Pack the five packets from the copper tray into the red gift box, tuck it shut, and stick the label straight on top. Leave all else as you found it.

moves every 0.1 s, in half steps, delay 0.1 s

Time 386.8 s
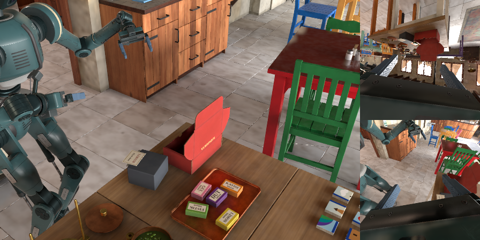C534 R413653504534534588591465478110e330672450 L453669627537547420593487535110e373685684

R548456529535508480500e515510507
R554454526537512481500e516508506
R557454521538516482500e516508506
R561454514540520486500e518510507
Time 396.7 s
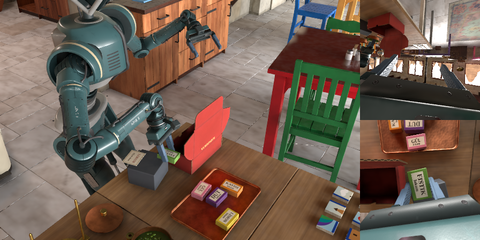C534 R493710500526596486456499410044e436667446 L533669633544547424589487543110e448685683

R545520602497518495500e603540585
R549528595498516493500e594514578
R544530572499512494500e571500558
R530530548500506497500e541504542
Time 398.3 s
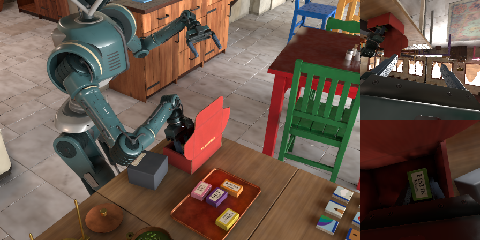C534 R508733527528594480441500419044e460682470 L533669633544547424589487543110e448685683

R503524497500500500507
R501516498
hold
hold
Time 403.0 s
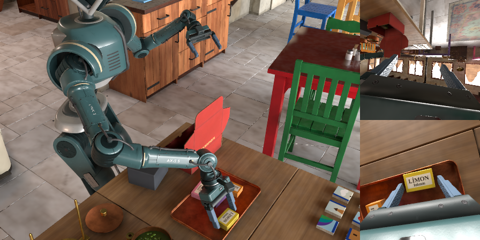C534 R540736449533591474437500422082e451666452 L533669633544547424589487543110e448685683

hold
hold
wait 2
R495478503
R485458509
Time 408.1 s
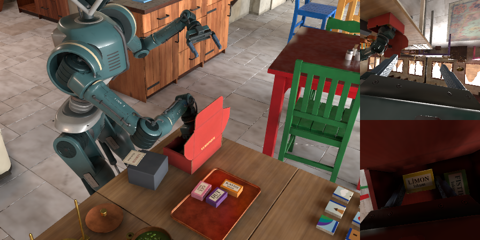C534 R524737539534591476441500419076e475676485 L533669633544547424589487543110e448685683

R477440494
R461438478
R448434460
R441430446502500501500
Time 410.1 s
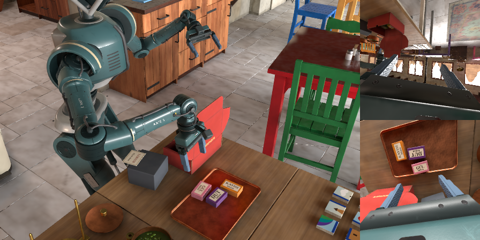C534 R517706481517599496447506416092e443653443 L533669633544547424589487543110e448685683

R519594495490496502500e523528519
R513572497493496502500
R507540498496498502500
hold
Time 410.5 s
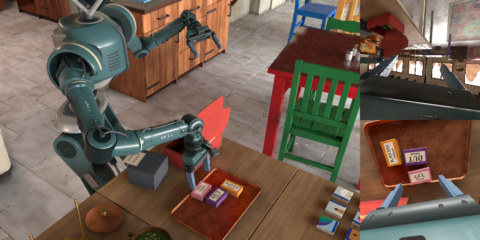C534 R520723480515599492449500414092e448659447 L533669633544547424589487543110e448686683

hold
hold
hold
R503522500
R504544498
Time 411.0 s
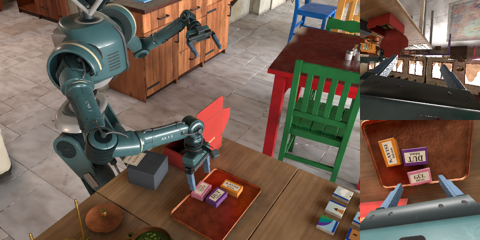C534 R520724480515599491449500414092e448660447 L533669633544547424589487543110e448686683

R504552498
R504544498
R504534498
R504528498500500500475
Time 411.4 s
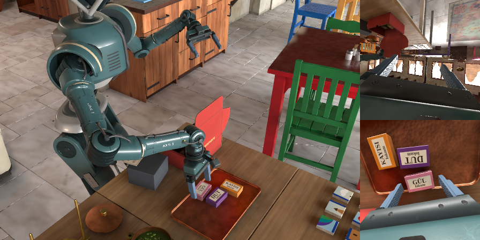C534 R521734480515599491449500414092e449664450 L533669633544547424589487543110e448686683

R504520498
R501512498
hold
hold
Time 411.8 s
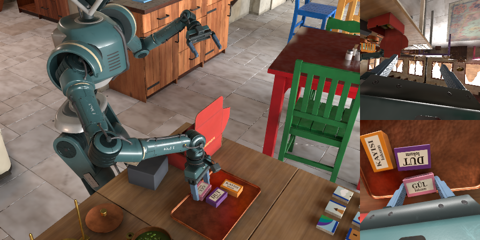C534 R522737479515599491449500414070e449665450 L533669633544547424589487543110e448686683

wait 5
R497480500
R493456499502502501500
R487430494508504506500
R473418488511508512500
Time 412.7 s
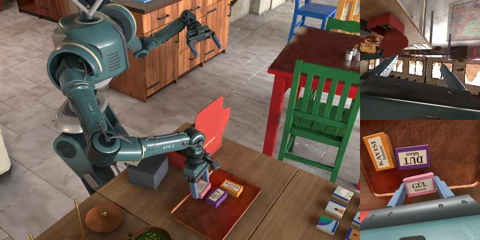C534 R521733479514599491449500414069e449663449 L533669633544547424589487543110e448686683

R454414483513510516500
R435418485514510517500
R419428495514510514500
R410442512511510512500
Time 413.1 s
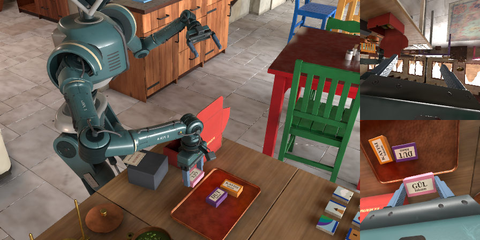C534 R510714476503600501442503418069e439654442 L533669633544547424589487543110e448686683

R410456537507508511500
R416466561504506508500
R433480582
R454490594498502499500
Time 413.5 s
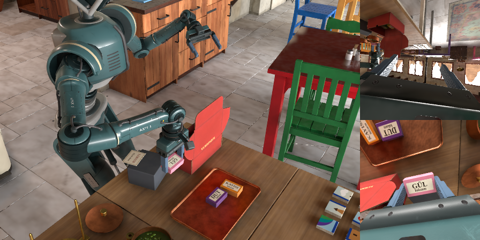C534 R493705485498600505438503422069e433650439 L533669633544547424589487543110e448686683

R477500603494500495500e555524522
R498506607491498492500
R516512604490496490500
R528518601487496487500
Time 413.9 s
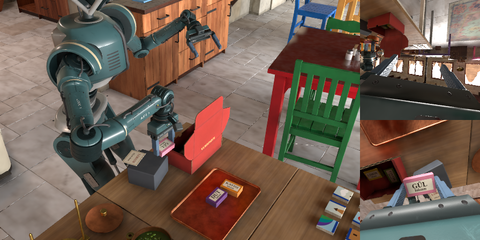C534 R489705506502600500439501421069e447657446 L533669633544547424589487543110e447685683

R542520597486496486500
R552520594486494486500
R557522588490496490500
R561526586495498493500
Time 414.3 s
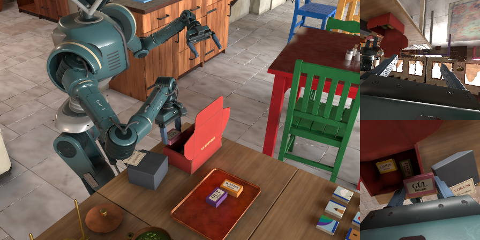C534 R496709524511599492441500419069e462664459 L533669633544547424589487543110e447685683

R563528581
R564530573
R554530557
R542526540
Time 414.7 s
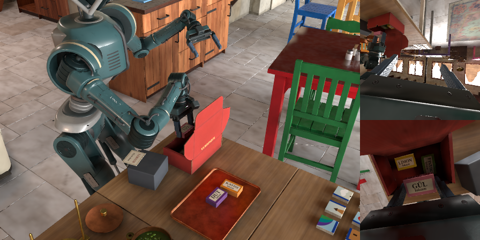C534 R510716543514598489441499419069e477668480 L533669633544548424589487543110e447685683

R523516519
hold
hold
hold
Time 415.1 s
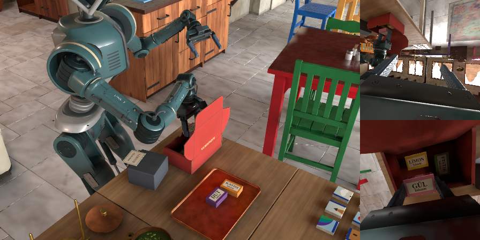C534 R514719546514598489442499419069e478669483 L533669633544547424589487543110e447685683

R506520499
R512542502500498500500
R513558506
R516560506501498498500
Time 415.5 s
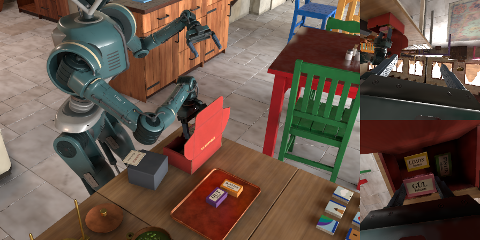C534 R515723546514599490442499419069e477670484 L533669633544547424589487543110e447685683

R510552503
R507538501
R504530501500498500500
R503526500500498500507
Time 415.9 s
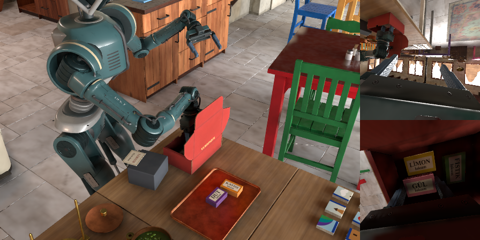C534 R518733547514598490443500418069e476674486 L533669633544547424589487543110e447685683

R501516498
hold
hold
R500500500
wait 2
R499478502
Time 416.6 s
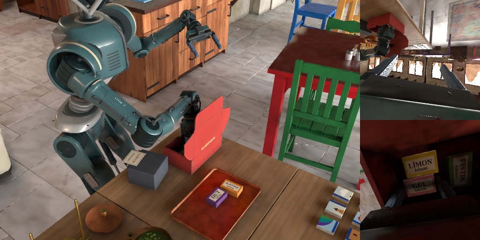C534 R518737547514598490444500417076e475675486 L533669633544547424589487543110e447685683

R496456499498502499500
R486436486498512493500
R474430471496522489500
R466426454497528485500
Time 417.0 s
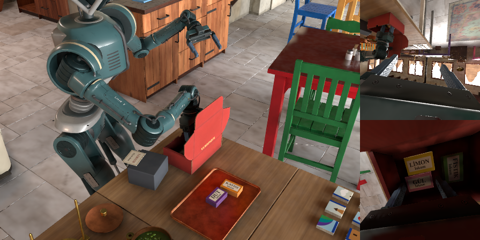C534 R517729546516598489441501419076e476673484 L533669633544547424589487543110e447685683

R459422440497534482500
R455422429500536482500e473472432
R456422425502536481500e476448426
R460426420505534481500e471428419
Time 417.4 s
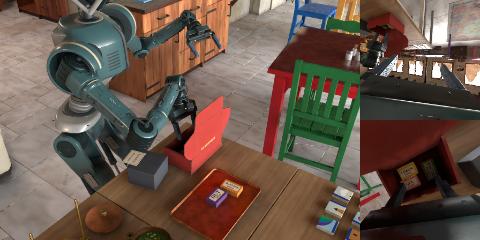C534 R508711533526595483423510437076e471666469 L533669633544547423589487543110e448685683

R465428417507534482516e457434420
R472434412510534485500
R478440407513534487500
R495450400517532488500
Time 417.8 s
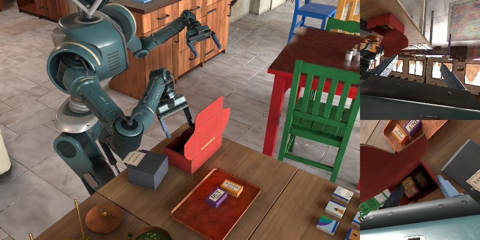C534 R502698518533593482413522456089e463656456 L533669633544547423589487543110e447685683

R513464399520532491500
R536488403522532495500
R557508409525532498500
R572530425528532500500
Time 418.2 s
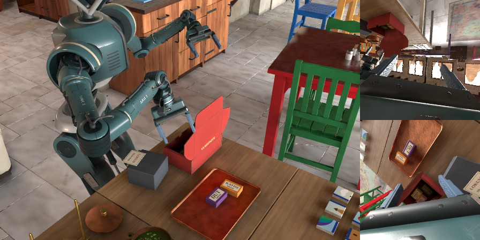C534 R504691497536593487407533481092e443649442 L533669633544547423589487543110e447685683

R581544440532532503500
R585556456532532505500
R585564466534532510500
R586568475535532511500
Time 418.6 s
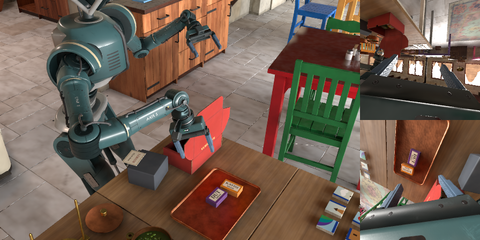C534 R520699484532595499406532510092e441651442 L533669633544547424589487543110e447685683

R586570480535534514500
R583574488536534516500
R578576494534532518500
R562566500529526516500
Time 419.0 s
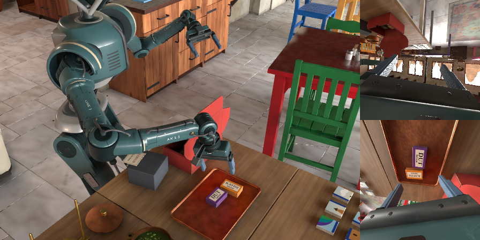C534 R539715478522596519410513542092e456661452 L533669633544547424589487543110e447685683

R543550504521520512500
R522528505512512507500
hold
hold
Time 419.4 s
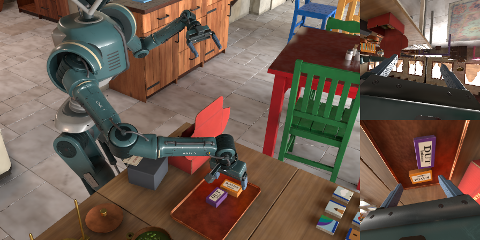C534 R547724479518594529415500553092e462664459 L533669633544547424589487543110e447685683

hold
hold
hold
R502522510e505502504
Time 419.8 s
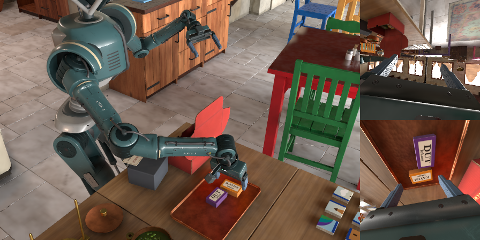C534 R547724479518594529415500553092e462664459 L533669633544547424589487543110e447685683

R503542518
R503548521
R503542515
R504536511
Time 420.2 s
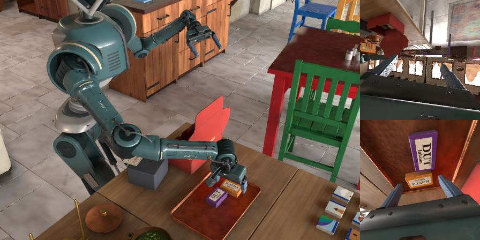C534 R547733482518594529415500553092e464667462 L533669633544547424589487543110e448686683

R505530509500500500475
R504520508
R502510504
hold
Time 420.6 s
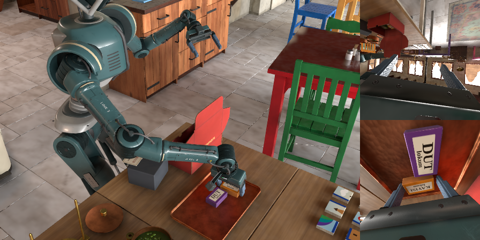C534 R548737484518594529415500553075e465668464 L533669633544547424589487543110e448686683

hold
hold
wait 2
R495480496
R487458494
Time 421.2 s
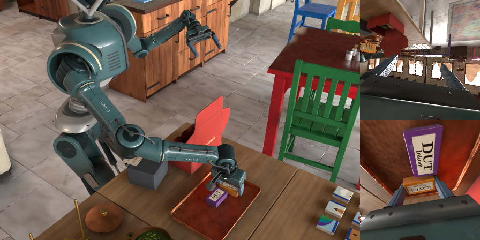C534 R548737484518594529415500553069e465669464 L533669633544547424589487543110e448686683

R459446490
R430450491
R404454494
R395458499497500500500e407468434
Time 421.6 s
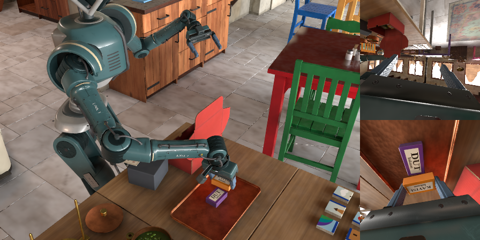C534 R535725482519594529416500554069e452664452 L533669633544547423589487543110e448686683

R390460505497502500500e406460441
R390464513497502500500e413458452
R390464523497502500500
R395468533497502500500
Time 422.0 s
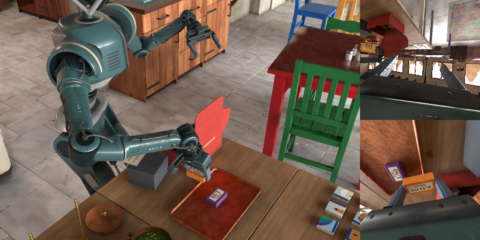C534 R513718484520595526416502555069e434656441 L533669633544547423589487543110e448686683

R404468548497502500500
R413470565499502502500
R436476584
R461486600502502501500
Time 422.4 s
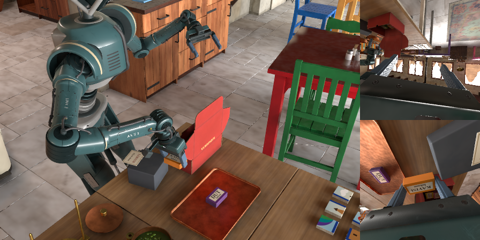C534 R495711497520595524417504556069e425651438 L533669633544547423589487543110e448685683

R498498607
R527508605504500501500
R549518598
R558524587506500502500e588550554
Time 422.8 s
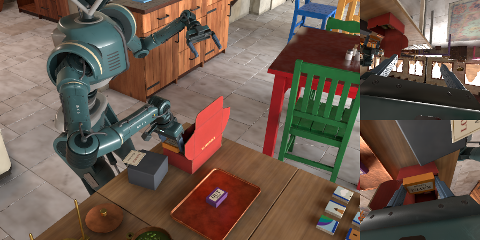C534 R497712516520595526418502557069e436660443 L533669633544547424589487543110e448685683

R553526567
R540526543503500500500
R522518521
R508506506
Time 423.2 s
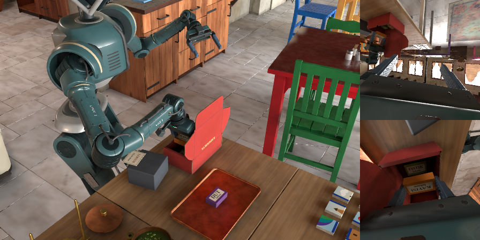C534 R507717528519594528418500557069e451668453 L533669633544548424589487543110e448685683

hold
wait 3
R501500498
hold
hold
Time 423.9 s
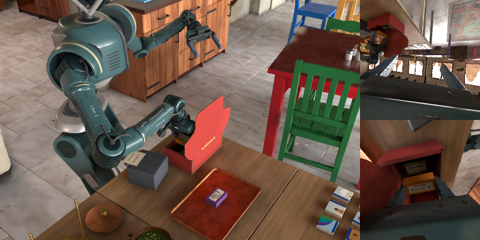C534 R508718529520594528418500557069e451669454 L533669633544547424589487543110e448685683

R500498500
hold
R500504500
R498526499
R498550499502502501500
R498558499
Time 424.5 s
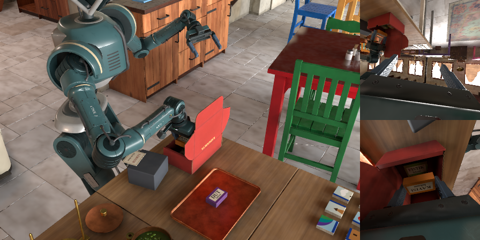C534 R507721528519594528418500557069e451670454 L533669633544547424589487543110e448685683

R497554500500502500500
R499542502
R500532503500500500507
R502520501500500500500
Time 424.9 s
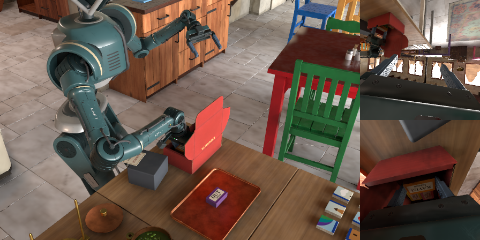C534 R507731528520594528418500558069e449674455 L533669633544547424589487543110e448685683

hold
hold
hold
hold
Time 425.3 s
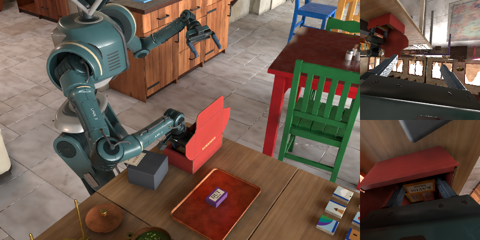C534 R508732529520594528418501558076e449674456 L533669633544547424589487543110e448685683

R497486497
R494462495499498502500
R492438488497488495500
R487426484493476489500
